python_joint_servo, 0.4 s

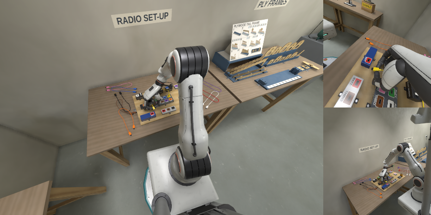R joints 4 33 101 -120 -87 92, 499 80 24, -29 -3 -96, -11 99 0, 0, tips 23 51 155, 26 80 156, 9 64 88, -14 62 78, -32 60 71. Torso joints 508. Base. Camera 13 138 714, 57 -14 -81, -25 -97 0
arm.servo_j([0.078, 0.573, 1.761, -2.089, -1.525, 1.612])
arm.gripper.move(0.000)
arm.move_thumb(0.023, 0.051, 0.155)
arm.move_index(0.026, 0.080, 0.156)
arm.move_middle(0.009, 0.064, 0.088)
arm.move_ring(-0.014, 0.062, 0.078)
arm.move_little(-0.032, 0.060, 0.071)
torso.move(0.508)
base.move(0.000, 0.000, 0.000)

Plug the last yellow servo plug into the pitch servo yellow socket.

arm.servo_j([0.077, 0.598, 1.762, -2.096, -1.493, 1.582])
arm.move_thumb(0.026, 0.066, 0.147)
arm.move_index(0.028, 0.068, 0.149)
arm.move_middle(0.009, 0.064, 0.089)
arm.move_little(-0.031, 0.059, 0.072)
